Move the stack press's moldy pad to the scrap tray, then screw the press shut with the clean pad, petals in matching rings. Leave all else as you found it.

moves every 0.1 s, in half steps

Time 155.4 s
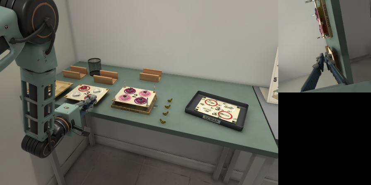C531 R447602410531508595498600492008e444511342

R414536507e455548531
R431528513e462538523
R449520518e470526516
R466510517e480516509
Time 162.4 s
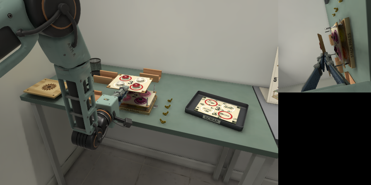C531 R484591413531499595502600500002e459504332

R520500496501500502500
R518500496
R514500498
R511500500
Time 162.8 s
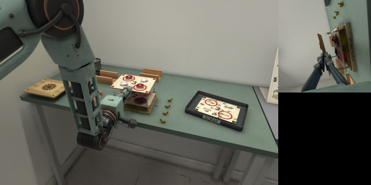C531 R487591412531499595501600500002e460505331

R506500499501500502500
R504500498
hold
hold
hold
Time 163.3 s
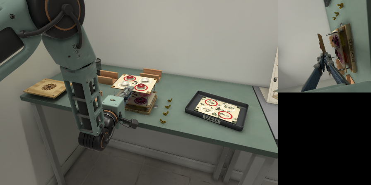C531 R488591412531499595500600501002e461505331

R500502500498502501500
R500504500
R500508500
R500512500
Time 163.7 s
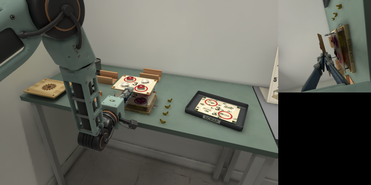C531 R488592412532500595500600500002e461505331

R500516500
R500520500
R500524500
R500524500
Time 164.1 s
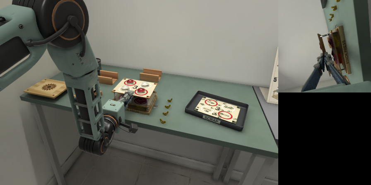C531 R488597412532500595500600500002e462509332

R499524498498500501500
R500520500495500502500
R500516500495500502500
R500510500495500502500
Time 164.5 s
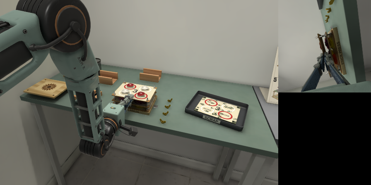C531 R488600412532503595499600497002e462511333

R500508500495500502500
hold
R500502500
hold
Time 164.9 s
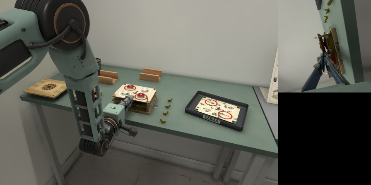C531 R488601412532506595497600495002e462510333

hold
hold
R500500500500500500510
R500500500500500500503
R499500498
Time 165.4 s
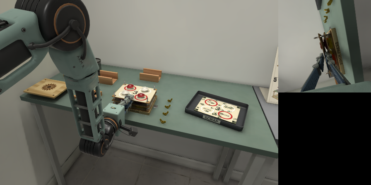C531 R488601412532506595498600495008e462511333

R498500495497498499500
R495500489496498500500
R495500485495500502500
R496500486491500504500
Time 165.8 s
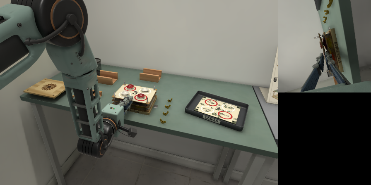C531 R487601410531509594497600491008e461508332

R497500488486500504500
R495502485488500503500
R492502477e504488489
R491500475500500500500
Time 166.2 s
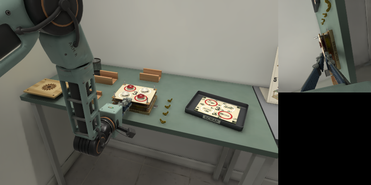C531 R486602406531516594495599485008e460503330

R491500475504500498500
R495500483
R499502492
hold
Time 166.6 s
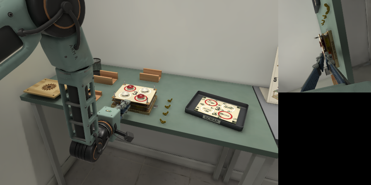C531 R485602403531514594496599486008e461504330

hold
hold
hold
R489500500
R476502504500500500505
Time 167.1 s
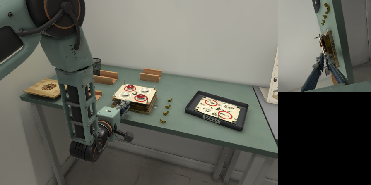C531 R484602403531514594496599486008e461504330

R453502508503500501500
R432504510
R412506515504500498500
R402508517e464522531
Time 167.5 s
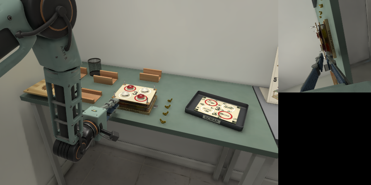C531 R471602405531512594496599488013e455506335

R396508517504498498500
R396506517
R396508517504500498500
R396506517e448528530
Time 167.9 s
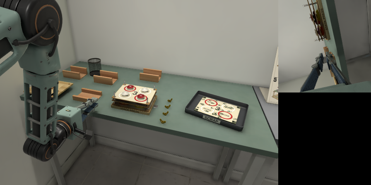C531 R448604409531510595497600490013e445511342

R398506517504500498500e450528526
R396506517504498500500e448530525
R396508517504498500500e445532524
R396506517e442530521
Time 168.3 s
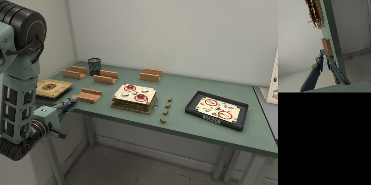C531 R428605412531508595497600493013e434517347

R396506517504500498500e441532520
R398506517e439532516
R398506517504498498500e436534513
R401506518e439530510
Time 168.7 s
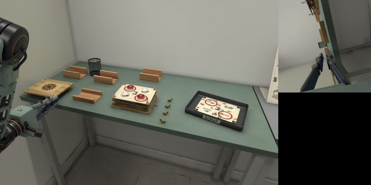C531 R403607416531504595499600496013e420525351

R411508522e446530506
R418506527502500499500
R428506530
R440506528500498500500
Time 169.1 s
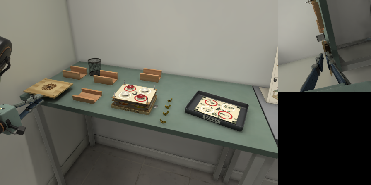C531 R385608421531503595500600497013e408531352

R458502523
R473502514
R487502506
R496500502
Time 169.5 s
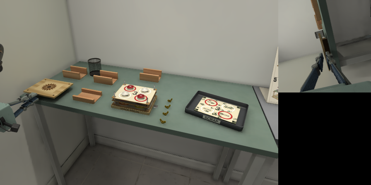C531 R378609425531503595499600497013e403533352

hold
hold
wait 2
R502500504
R502500510
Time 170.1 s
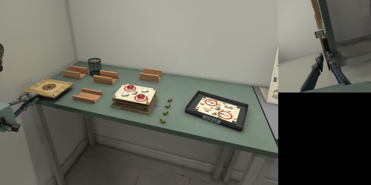C531 R378609425530503595499600497013e404532352

R505500517502500499500e505512502
R508502523
R509502526
R509498526
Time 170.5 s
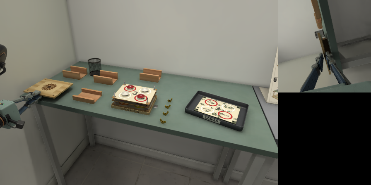C531 R380609431531502595500600498013e405534352

R506498519
R504498514
hold
hold
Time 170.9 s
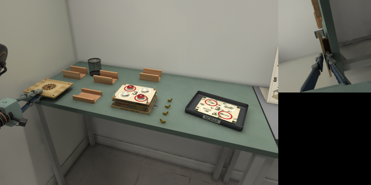C531 R381609433531502595500600498013e405533352

R500500500501500502487
hold
hold
hold
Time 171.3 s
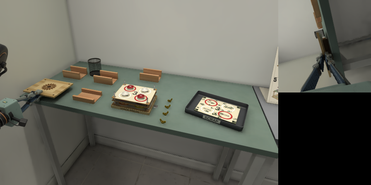C531 R381609433531502595499600498007e405534352

hold
hold
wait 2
R500488500
R502476499
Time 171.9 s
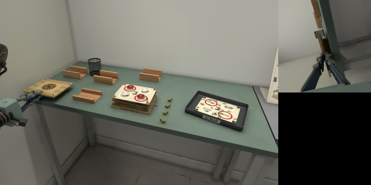C531 R381609433530503595499600498007e405533352

R508458499
R518452496502500499500e522458495
R544456491e537458495
R571466486e550458493
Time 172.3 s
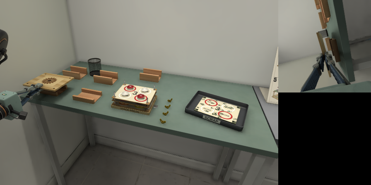C531 R384600432530503595499600498007e411524351

R590474482e557460490
R600480480502502499500e561464489
R605482480e562466486
R603482481e558468483
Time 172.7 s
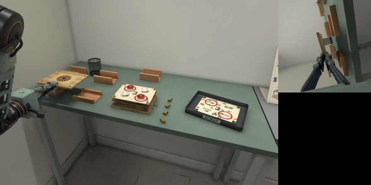C531 R407594428530502595499600498007e424515348

R602482479502502499500e555470480
R602484479e554470478
R602486479e556476478
R607490479502502499500e555478476
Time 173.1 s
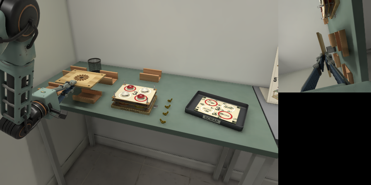C531 R429591423531501595499600499007e437508343

R607494479e553486477
R606498477e555492476
R604498478502502499500
R602500479
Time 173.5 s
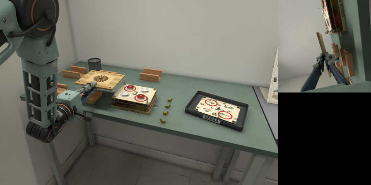C531 R452590419531501595499600500007e448505338

R605500480
R603500481
R596500480e545500474
R586498482
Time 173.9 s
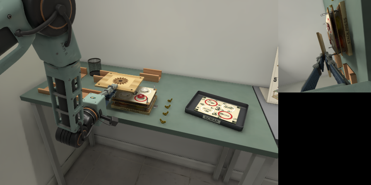C531 R474590414531500595500600500007e458504332

R572498486
R554498489
R536500493
R522500495
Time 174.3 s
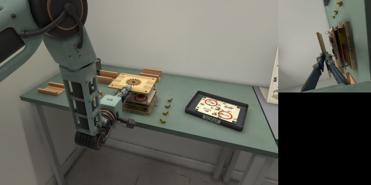C531 R487590412531500595499600500007e463504329

R510500498
R504500498502500499500
hold
R500498500
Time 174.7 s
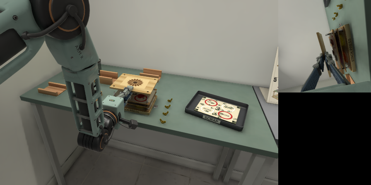C531 R488591411531500595500600500007e463504329

hold
hold
hold
R499498503
hold
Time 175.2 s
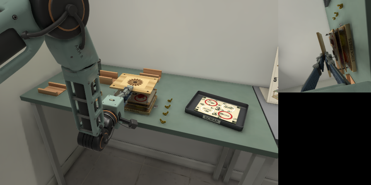C531 R488590412531500595500600500007e463504329

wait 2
R499502498
R499508498
R500516500
R500520500
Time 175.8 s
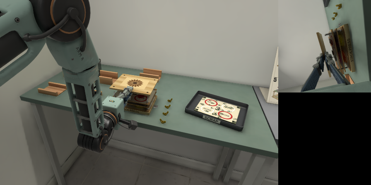C531 R488592412531500595500600500007e464506329

R500524500498500501500
R500522500496500502500
R500516500495500502500
R500512500491500504500
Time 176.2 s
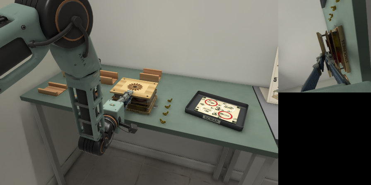C531 R488596412531501595499600499007e464508330

R500504500490500502500
R500502500494500501500
hold
R500500500
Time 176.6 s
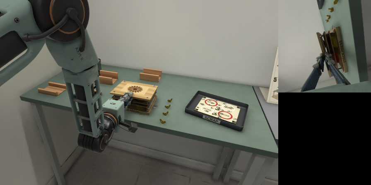C531 R488598412531508595497600493007e463506330

hold
hold
hold
hold
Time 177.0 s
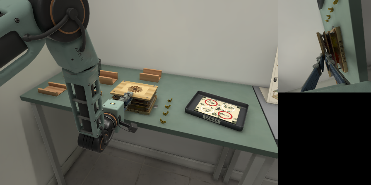C531 R488598412531508595497600493007e463506330

R500500500500500500510
R500500500500500500505
hold
hold
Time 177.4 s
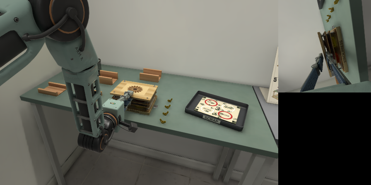C531 R488597412531508595497600493014e463505330

hold
hold
R499500498
R498500495498500501500
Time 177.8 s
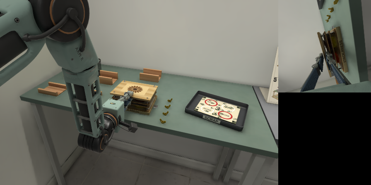C531 R488597412531508595497600493012e463505330

R498500490495500502500
R496498486493500503500
R495496485495500502500
R496500486494500501500
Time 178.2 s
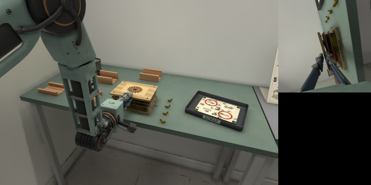C531 R487597409531512594495599488012e462502328

R499502492494500501500
R498506495495500502500
R496506491e508496492
R495504483498500501500e508498492
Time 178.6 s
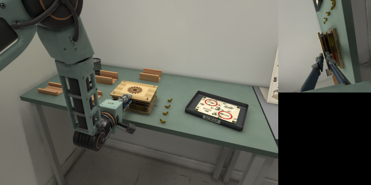C531 R486598407531516594494599485012e462500327

R495502478
R493500479
R495500485
R497500493
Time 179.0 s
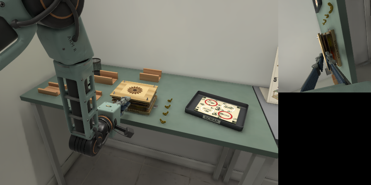C531 R485598403531517594494599484012e463499326

hold
hold
R503496492494502501511
R506492480486504502500
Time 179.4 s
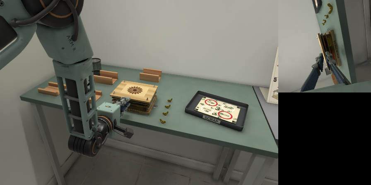C531 R485598402531519593494598482013e462498325

R510488467476508504500
R515488459470512507500
R517490453468514507500
R518494453468516507500
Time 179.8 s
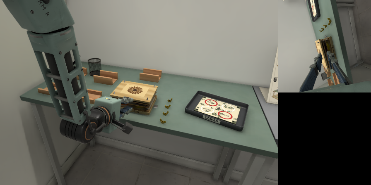C531 R488596394537538585488592464023e455483318

R520498452469516509500
R520502452470516511500
R522504451468516512500
R521504454469514514500
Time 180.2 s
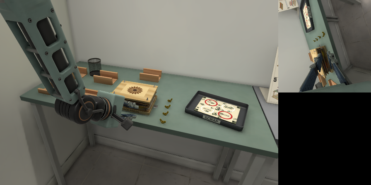C531 R492596383542559569476580446023e446472309

R521504454470514516500
R522506451470512517500
R520506452473512518500
R523506448472512521500
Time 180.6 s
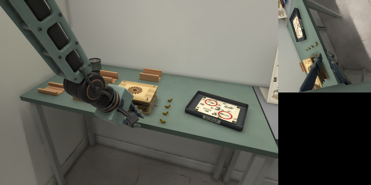C531 R497597373539577550461563433023e443467303

R520506452472508521500
R522506451473506523500
R520506452473506523500
R520506452474504525500
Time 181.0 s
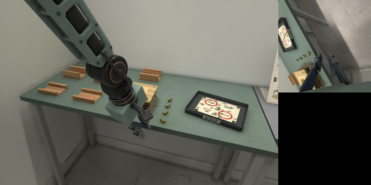C531 R502598362527591531449541425023e447466298

R518506453474502525500
R520506452474502525500e528516505
R517506453473500523500
R517504455475498522500
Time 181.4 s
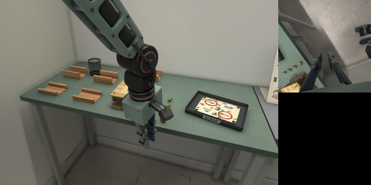C531 R505599352510599512443516420023e453469299

R515504460478498519500
R510502474484498514500
R505500487492500506500
hold
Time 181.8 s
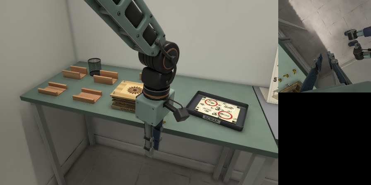C531 R508600346499600501443500418023e458473300

hold
hold
B504501500
B514502500
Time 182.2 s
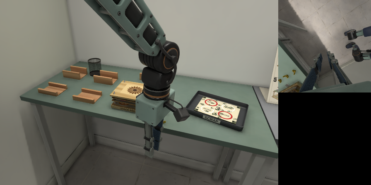C531 R508600346500600501443500418023e458473301

B527504500
B540506500
B551508499
B557509499
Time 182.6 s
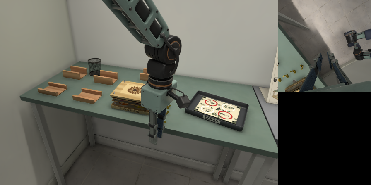C531 R512600359500600501443501418023e463473316

B559510499
B558510500
B552508500
B544507499
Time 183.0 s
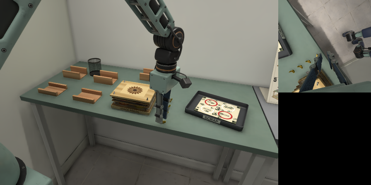C531 R519600386500600500442500418023e469473341

B533505499
R499500498 B519503500
hold
hold
